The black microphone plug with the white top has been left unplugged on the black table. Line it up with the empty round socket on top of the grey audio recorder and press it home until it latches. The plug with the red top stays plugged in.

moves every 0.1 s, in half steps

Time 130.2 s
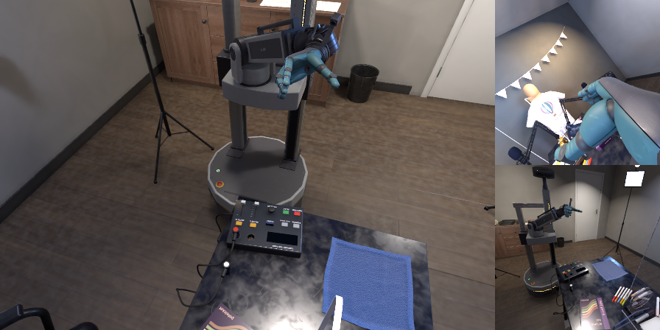C546 R533587396519511402403490480093t515490622i521603619m504605623r487605619l472601598e539598472

R497500499
hold
Ri501500500r500493502l500498501
Ri502500500m501500500r500464501l501481507
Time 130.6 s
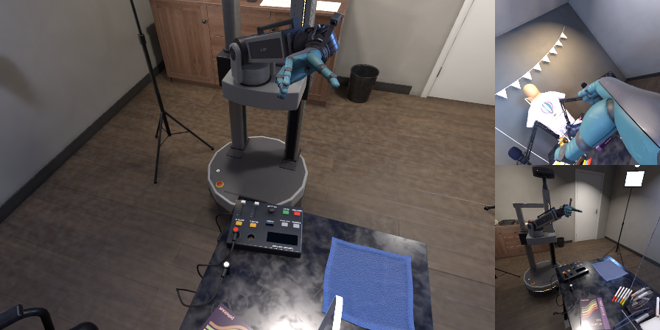C546 R533587396519511402403490480093t515490622i521603619m504605623r487604620l472601599e539598472

Rm502500500r501442485l504457503
Rm502500500r503439464l509440482
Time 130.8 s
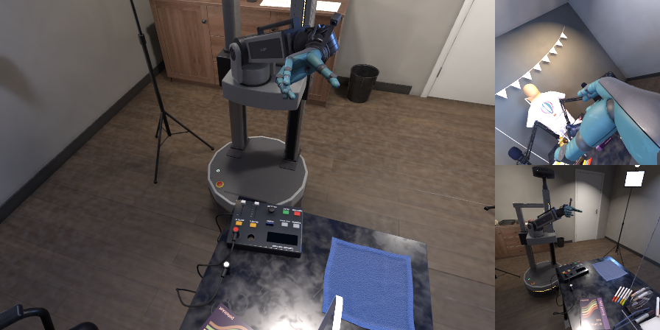C546 R533587396519511402403490480093t515490622i523603619m505605623r487571621l473582605e539598472

Ri501500500r504461462l509452467
Rr503484472l507474470
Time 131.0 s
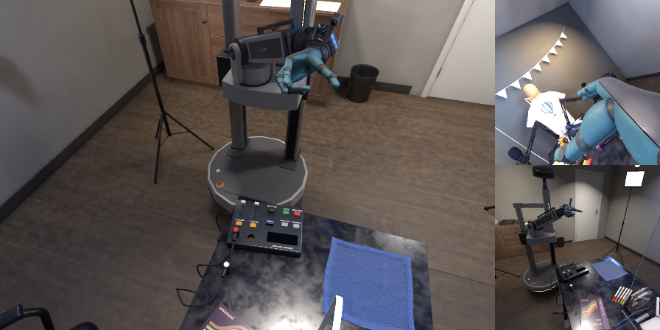C546 R533587396519511402403490480093t515490622i523603619m506605623r490540599l477547596e539598472

Rr501497489l503492483
Rr500499495l502498495
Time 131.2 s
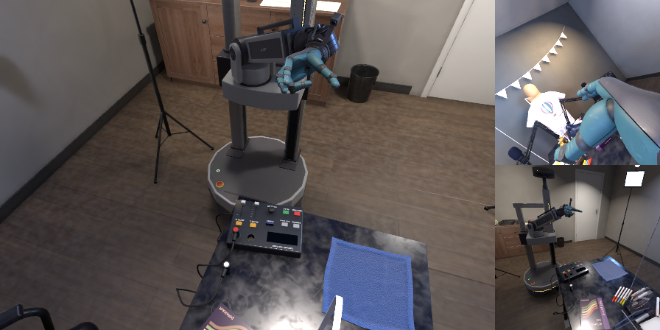C546 R533587396519511402403490480093t515490622i524603619m506605623r491532582l481534574e539598472

R490510491504502498500r500499497l501499498
R479524483510506498500
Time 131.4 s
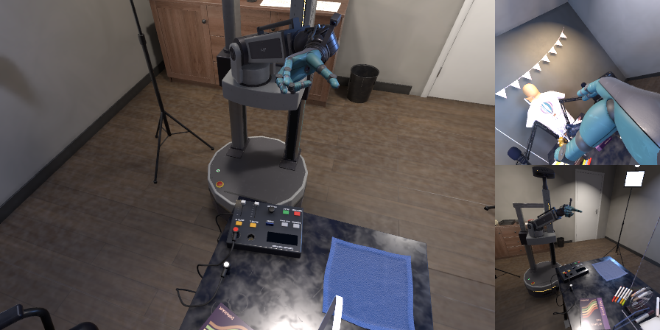C546 R532587396519511402403490480093t515490622i524603619m506605623r491532580l482532572e538598471

R468542472518508496500t500502500m500499500r500499498
R459558466524512496500t500512502i500495502m500494501r500499497l501500498
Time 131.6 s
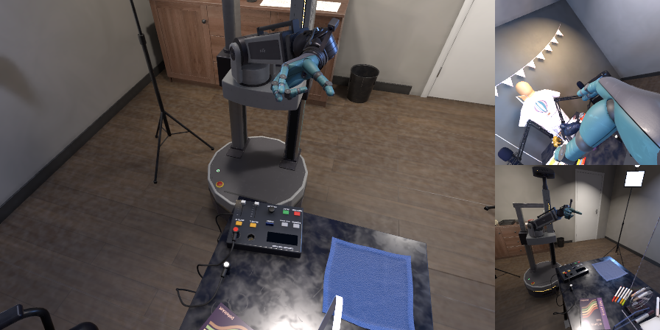C546 R529592393516517403402493483093t515490622i524603619m506605623r491531579l482532571e537599468

R452568460527514497500t500502500i500499500m500498500r500500499l500501500
R448572457529514496500t500502500i500497501m500496500
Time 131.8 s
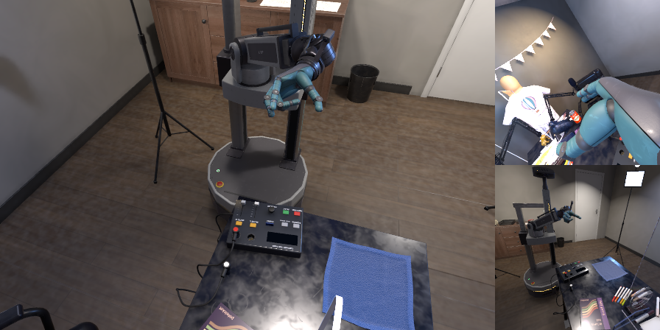C546 R524600389511526404401495487089t515497623i524601620m506601623r491531578l482532570e536600463

R448574455531516495500t500501499i500496501m500497499
R449574454531516495500i500496501m500496499
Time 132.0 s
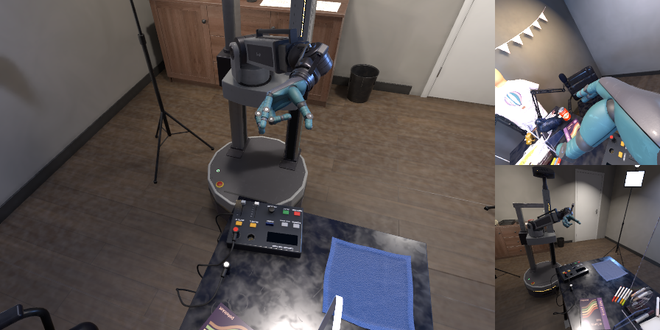C546 R518608384507537407400498492089t515496622i524599620m506600623r491531578l482533570e534602457

R452576456531516495500t500503500m500495500
R450576456531516495500t500503499
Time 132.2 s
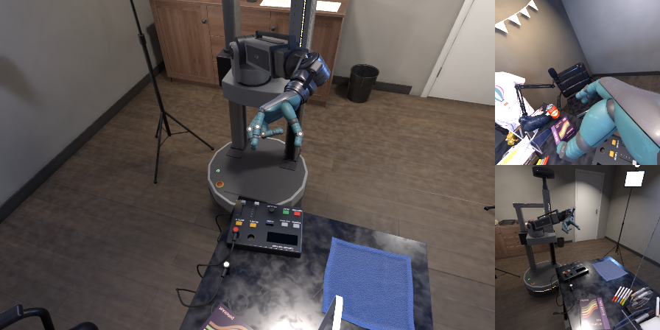C546 R513617380502547412400500498084t515498622i524597621m506597623r491532579l482533570e532604449

R451576454531516495500t500504500i500496501m500495500
R451576454530516493500t500504500i500495501m500496500
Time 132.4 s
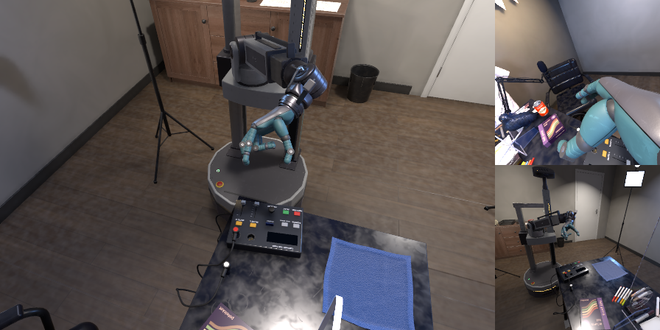C546 R508626375498556417400502504080t515500622i524596621m506595623r491532579l482533570e530607441

R454578455530514493500t500504500i500493502m500495500
R456580454531514495500t500504500m500496500
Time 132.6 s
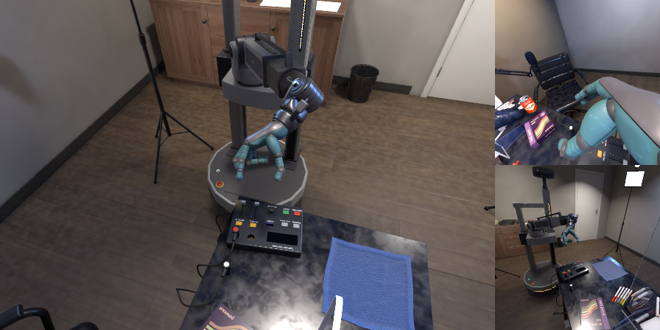C546 R504633371496563422400503509076t515502622i524593622m506593623r491532579l482533570e527609432

R456580454531516495500i500495501m500495500
R457580456531516495500t500503500i500496500
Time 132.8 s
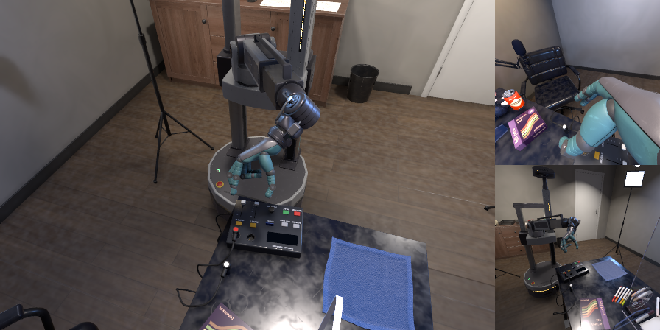C546 R498644365492573432401504516070t515505622i524589623m506589623r491532579l482533570e525613422

R458582455531514495500t500503500i500496500m500495500
R460582454531514495500t500504500i500496500
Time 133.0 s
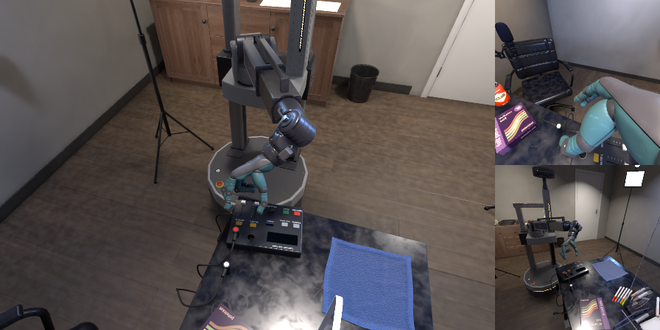C546 R495651362490579439402503521066t515506622i524587623m506587623r491532579l482533570e522617412

R463584455531516495500i500495500m500495500
R465586456530516493500t500504500m500496500
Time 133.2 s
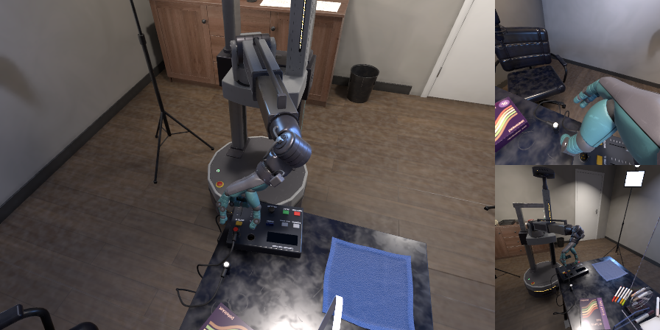C546 R490663356488587452404502528060t515509622i524584623m506584623r491532579l482533570e519623401

R471582458524512496500i500495500m500495500
R476576465516508497500t500504500i500497500
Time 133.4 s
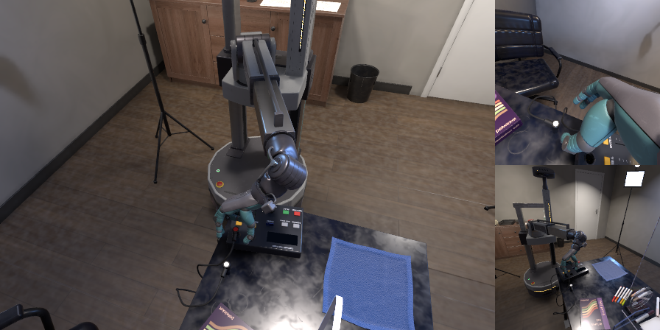C546 R487672352487591461406501533055t515511622i524581623m506581623r491532579l482533570e517629391

R482564473510504498500t500504500
R487548481504502498500t500504500
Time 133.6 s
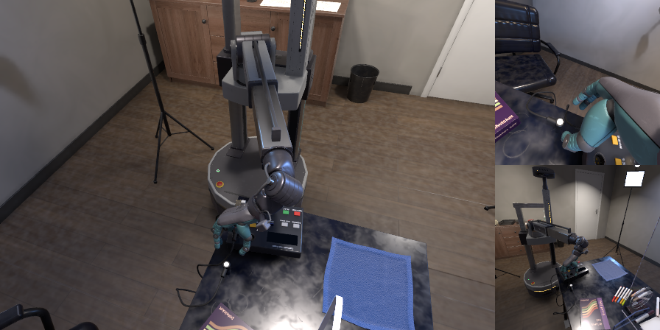C546 R485680349487593466406500535051t515513622i524579623m506579623r491532579l482533570e515635385

R495528489t500505500i500496500m500497500r500500499l501500500
Rt501517497i499490499m500490498r500499496l501499497
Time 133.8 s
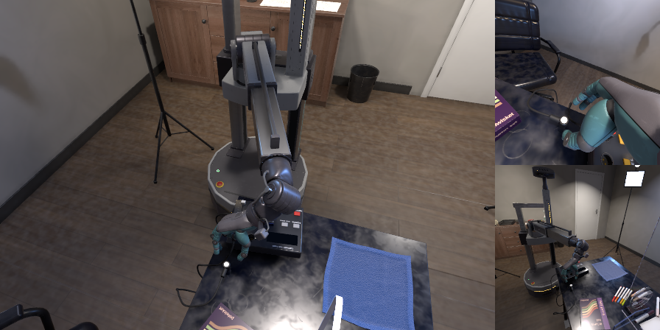C546 R484684348487593466406500535048t515515622i524578623m506579623r491532579l482533570e514638384

Rt500501500i500501500m501500500r500500499l501500500
R498500501l500500501
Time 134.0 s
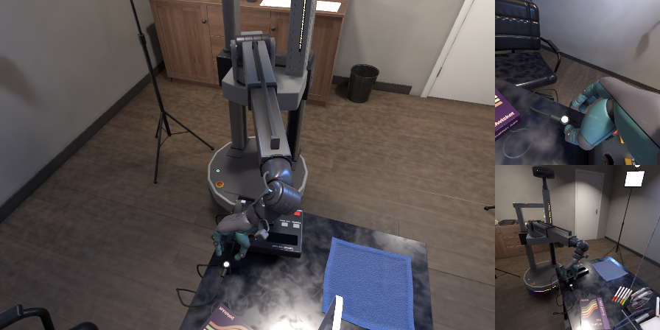C546 R484684348487593466406500535034t516524621i523573623m506573622r491531577l482532569e515638384

Rt499492501m500506501r500500501
Ri500502500
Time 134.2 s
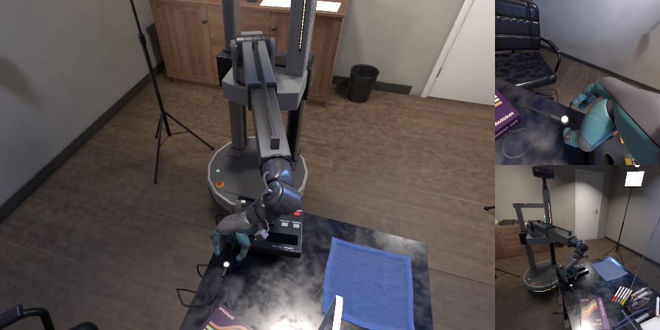C546 R484684348487593466406500535046t515518622i524579623m507578623r491531578l482532570e514638384

R497498499
hold
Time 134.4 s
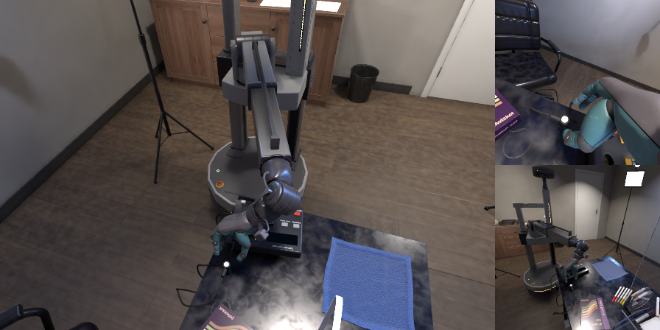C546 R484684348487593466406500535048t515516622i524579623m506579623r491531578l482532570e514638384

hold
R497500499t500501500
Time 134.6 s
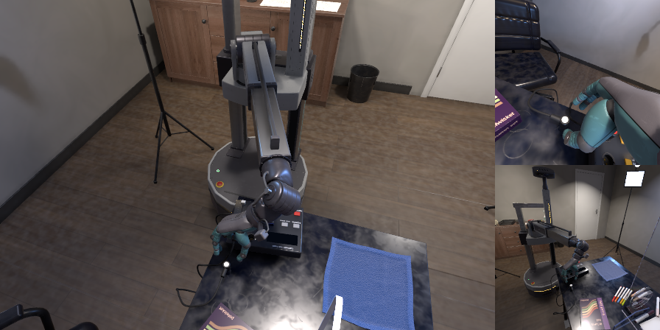C546 R484684348487593466406500535048t515516622i524579623m506579623r491531578l482532570e514638384

R493512494i500499500m500499500
R491526489t500502500i500498500m500498500
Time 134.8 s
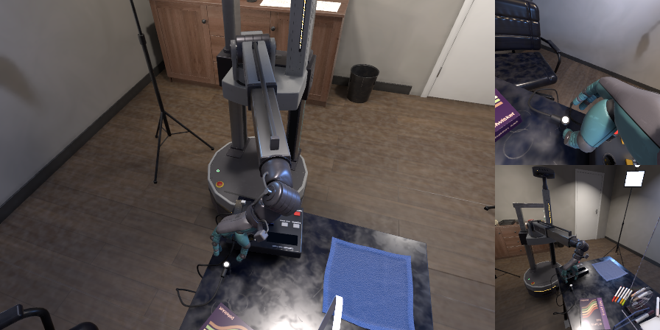C546 R483685347487593466406500535047t515517622i524579623m506579623r491531578l482532570e514639383

R489536485500498500500t500501500i500499500m500499500
R491540484t500505499i500498500m500498499r500499498l501500499
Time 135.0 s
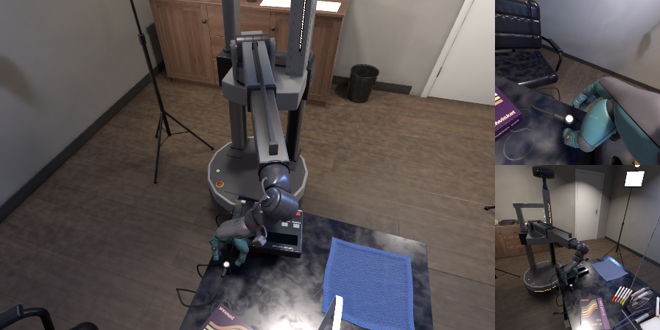C546 R483689345487593466406500534045t515518622i524578623m506578623r491531578l482532570e513642382

R493534490t500499500m500499500r500500499l501500501
R495524493t500502500i500495500m500495500
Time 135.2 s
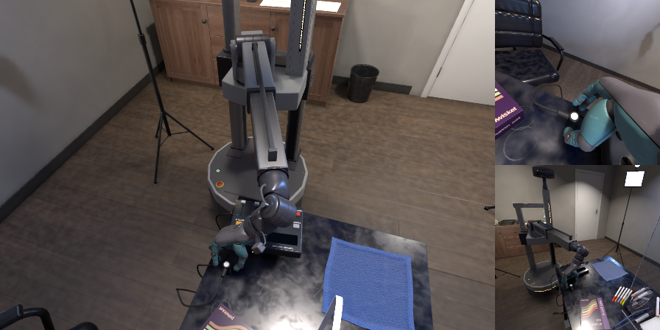C546 R482693344487593466406500534042t515520621i523577623m506577622r491531578l482532569e513646380

Rt500503501
Rt500503500i500499500m500499500
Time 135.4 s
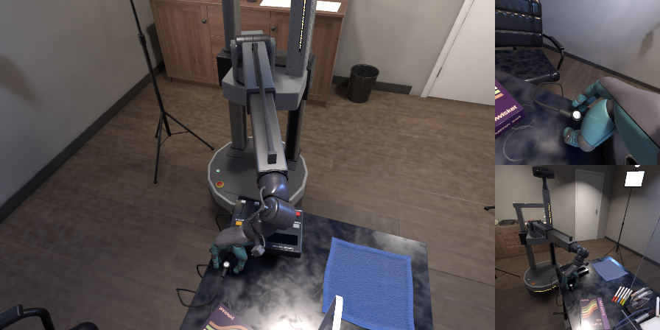C546 R482694344487593466406500534039t515520622i523574623m506574623r491531578l482532570e513647380

R498500501t500507499i500497500m500498500r500499496l501500498
Rt500501500m500497500r500500499l500501501
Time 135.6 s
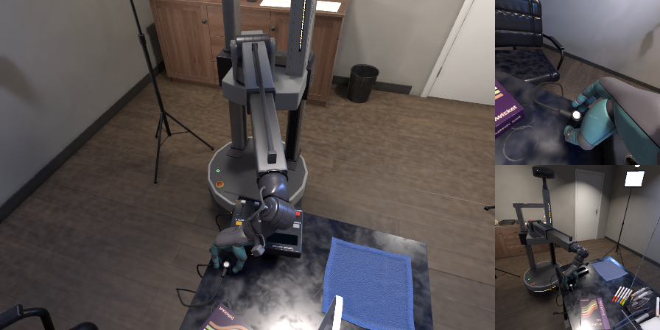C546 R482694344488593466406500534036t515523622i524573623m506574623r491531578l482532570e513647380

Rt500503500i500495500m500495500r500500501l500501501
Rt500503500i500495500m500496500r500500501
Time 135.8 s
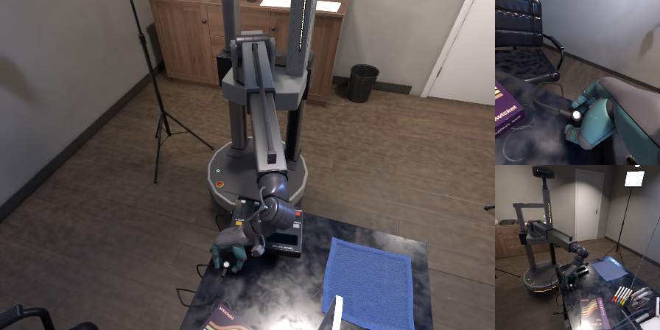C546 R482694344488593466406500534032t515524622i523570623m506571623r491531578l482532570e513647380

R498500501t500504500i500495500m500496500
Rt500504500i500495500m500496500
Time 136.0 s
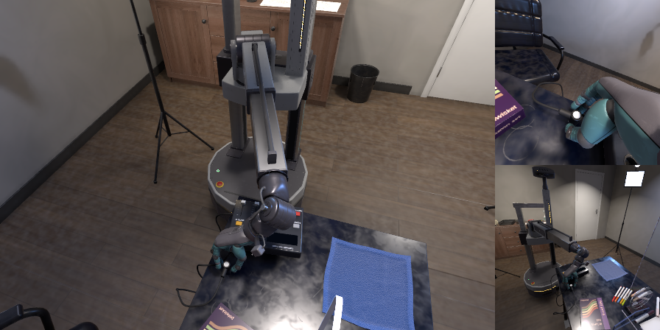C546 R482694344488593466406500534026t515526622i523567623m506568623r491531578l482532570e513647380

Rt500503500i500495500m500496500
Rt500504500i500495499m500496500
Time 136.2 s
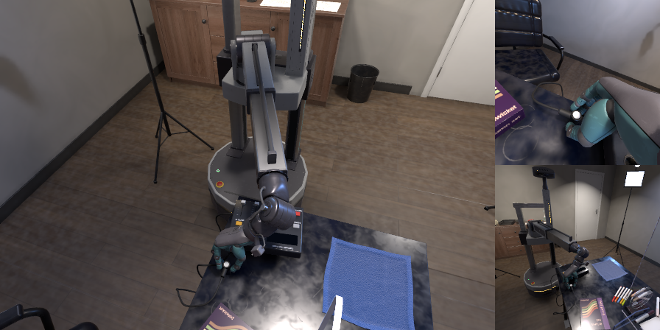C546 R482694344488593466406500534021t516528622i524564623m506566623r491531578l482532570e513647380

Ri500495499m500496500
Rt499504500i500496499m500496500
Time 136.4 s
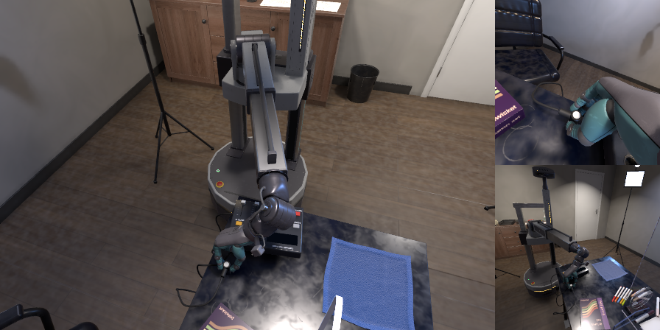C546 R482694344487593466406500534017t516530622i523561622m506563623r491531578l482532570e513647380

Rt499499500i500499500m500498500
Rm500501500
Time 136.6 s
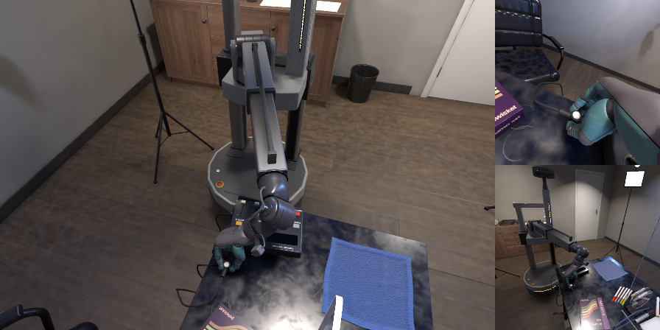C546 R482694344487593466406500534016t515530622i524559622m506563623r491531578l482532570e513647380

hold
Ri500499500
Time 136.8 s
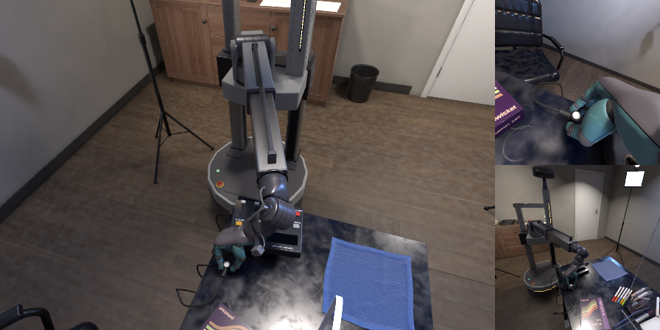C546 R482694344487593466406500534017t515529622i524560622m506563623r491531578l482532570e513647380

hold
Ri500498500
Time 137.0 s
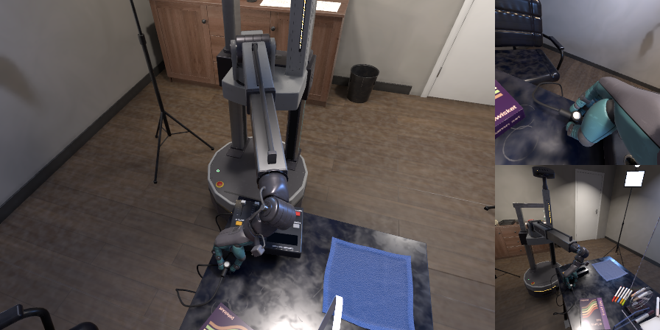C546 R482694344488593466406500534017t515529622i524559622m506564623r491531578l482532570e513647380

Ri500496499
Ri500496499
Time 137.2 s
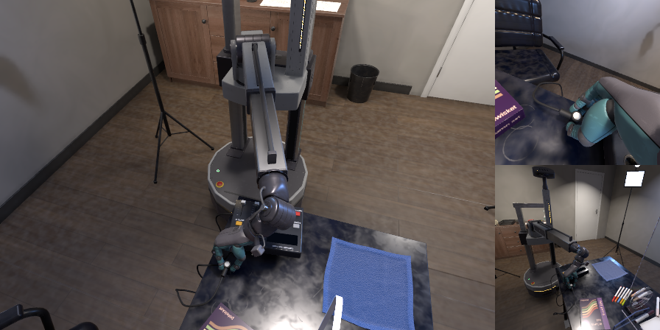C546 R482694344488593466406500534017t515529622i524558622m506564623r491531578l482532570e513647380

Rt501504500i500499500m500498500
Rt501507499i499499500m500497499r500499497l501499498
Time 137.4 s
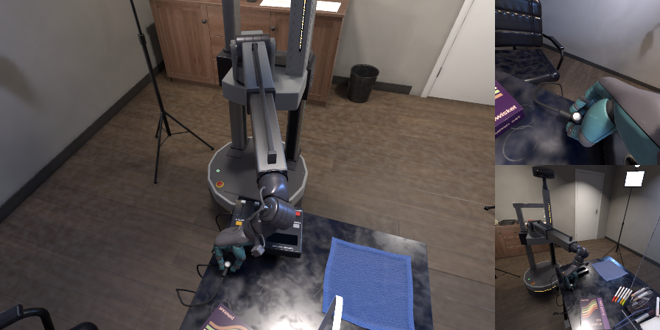C546 R482694344488593466406500534017t515529622i524557622m506564623r491531578l482532570e513647380

Rr500499496l501499496
R498504501i499497499m500497499r500499496
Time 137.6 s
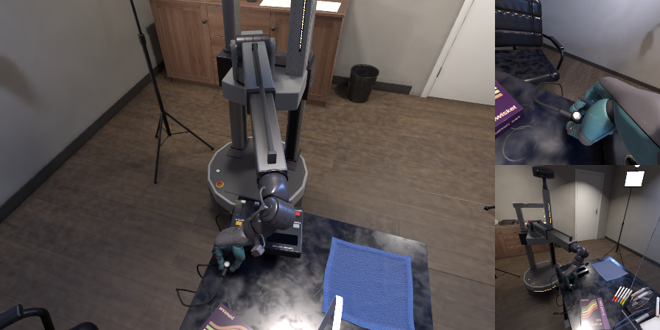C546 R482694344488593466406500534015t515531622i523558622m506562623r492531576l482532568e512647380

R498506501t501506498r500499496l501500497
R500508500t501507498i500496499m500497499r500499496l501500497
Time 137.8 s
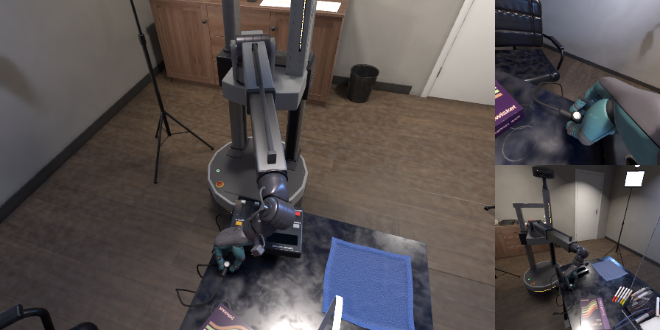C546 R482695344488593465406500534014t515531622i523558622m506562623r492530574l483531566e512647380

R499508498t500508498m500496499r500499496l501500496
Rt500508498i499495499r500499496
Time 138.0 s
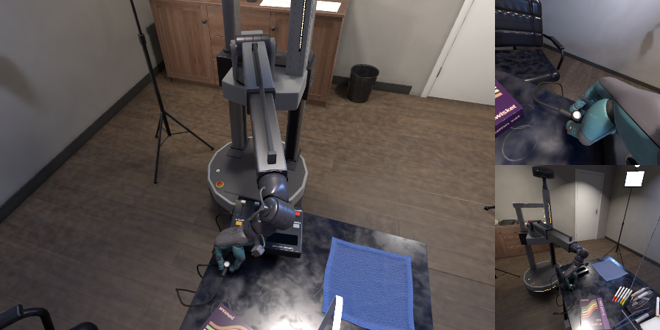C546 R482695344488593465406500534014t516531622i524558622m506562623r492530572l483532564e512648380

Rt500509497r500499496l501500496
Rt500510497m500496498r500499496l501500496
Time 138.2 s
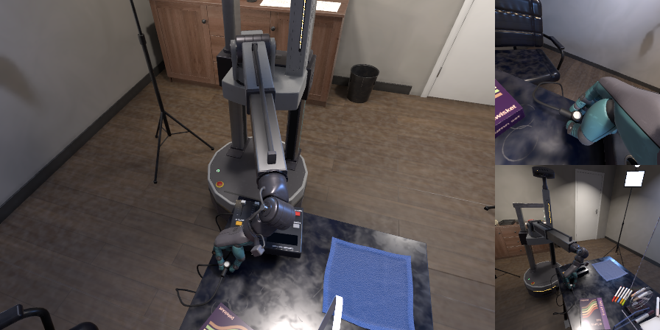C546 R482695344488593465406500534013t516531622i524558622m506561623r492529570l483532562e512648380

Rr500499496
R500504500t500512496i499494498m500494498r500500496l501499498
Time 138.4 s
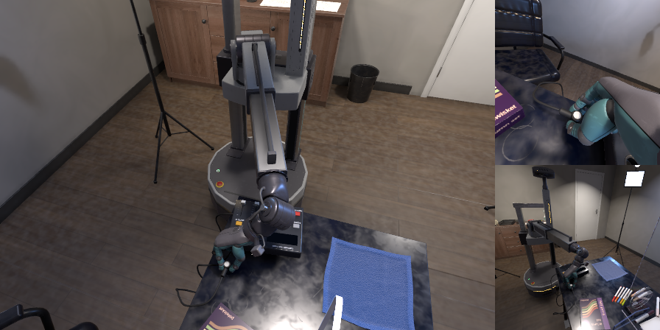C546 R482695344488593465406500534013t516531622i523558622m506561622r492528568l483532560e512648380

R500486500t501519493i498490497m499491497
R501462502t502523491i498488496m499489496
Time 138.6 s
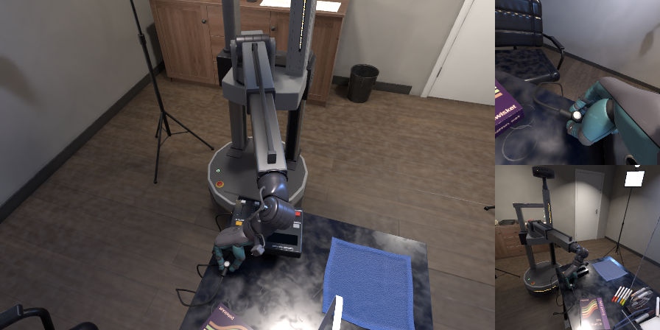C546 R482694344488593465406500534012t515532622i523557622m506562623r492528567l483531558e513647380

R502434505502496499500t502519493i498490497m499490496r500500497l500500499
R505416511505492498500t502516495i499492498m500492497
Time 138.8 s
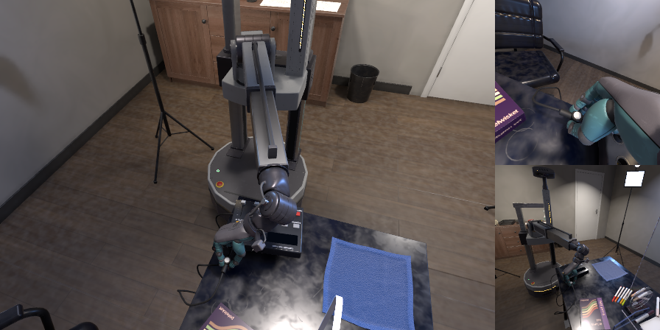C546 R482687344488593466406500533012t515532622i524557622m506561623r492528566l483531558e513641381

R513412520507490497500t502517494
R522418530507488497500t502520492i498491497m500491496r500501498
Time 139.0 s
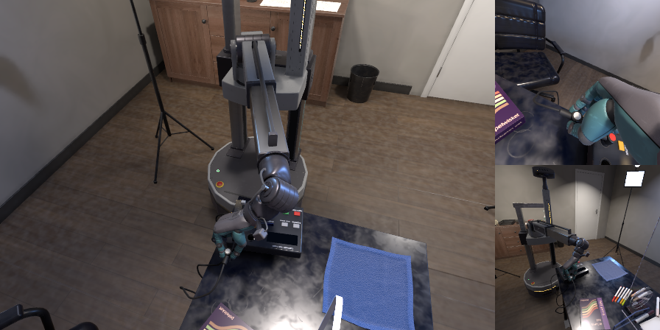C546 R484678347491594468404500529012t515532622i524557622m506561623r492528565l483531557e513632383

R533432545507488497500t503522491i498490497m500490496
R540454557507488497500t503523490i498489496m499489495
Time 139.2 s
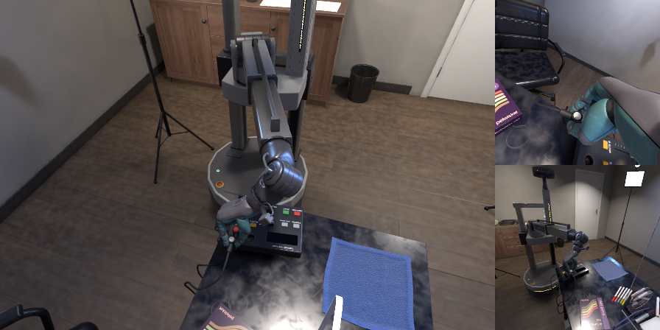C546 R487670351493595470403501525012t515532622i524557622m506561623r492529564l483531557e515625388

R544496561507488497500t503523491
R543534558507488497500
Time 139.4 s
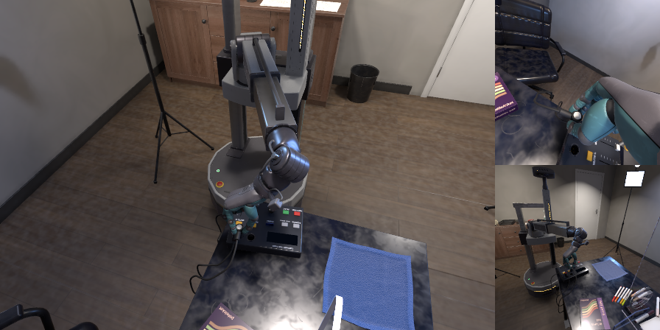C546 R491668356495596472402501522012t515532622i524557622m506561623r493529564l483531557e519623395

R532556543507490497500
R518562525505490498500
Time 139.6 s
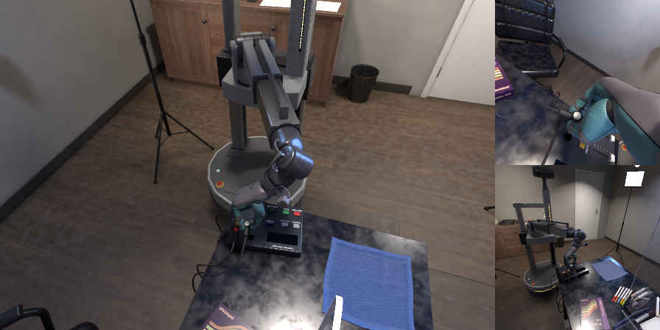C546 R496673363497597474402502517012t515532622i524557622m505561623r493529564l483531557e521628400

R507554510504494498500
R502538504
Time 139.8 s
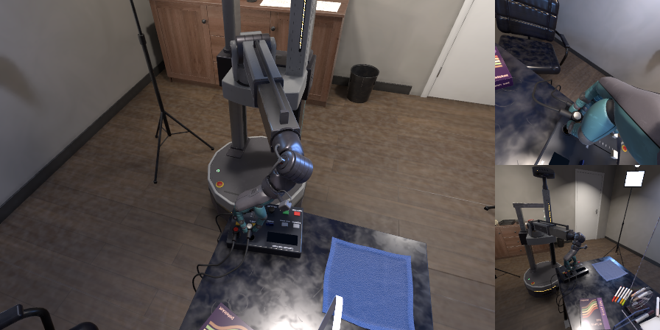C546 R498681365498597476401502514012t515532622i524557622m505561623r493529564l483531557e522633401

R498520501
R498504501
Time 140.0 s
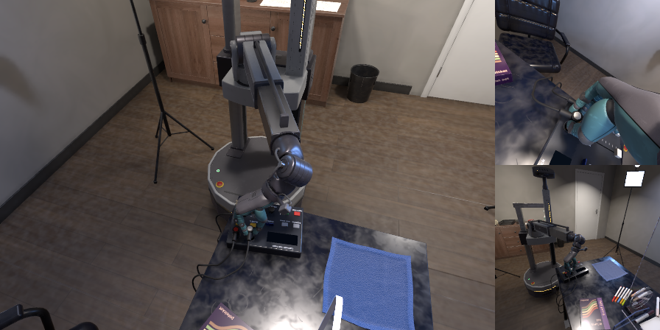C546 R498683365499597476401502514012t515532622i524557622m505561623r493529564l483531557e522635402

hold
hold
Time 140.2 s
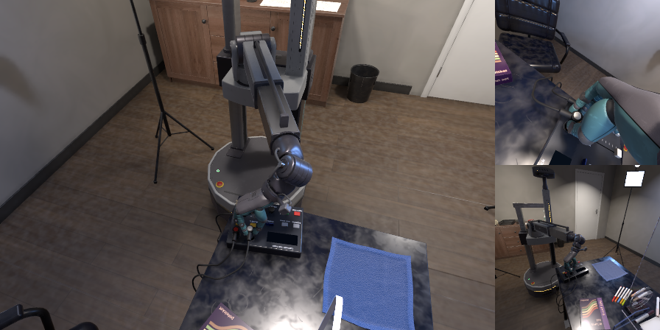C546 R498683365499597476401502514012t515532622i524557622m505561623r493529564l483531557e522635402

R499504498507502497500
R498508496511504495500
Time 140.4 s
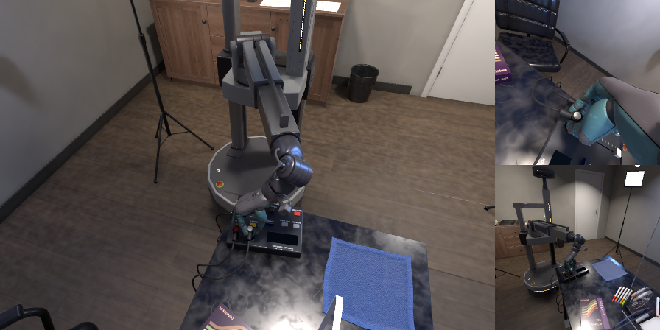C546 R498684365499598478401503515012t515532622i524557622m505561623r493529564l483531557e522635400

R498510496507504497500
R497508499
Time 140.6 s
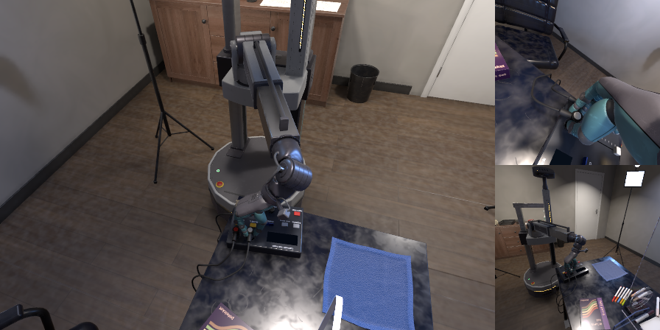C546 R498685365500598481401503516012t515532622i524557622m505561623r493529564l483531557e521635398

R497504497
R497504497
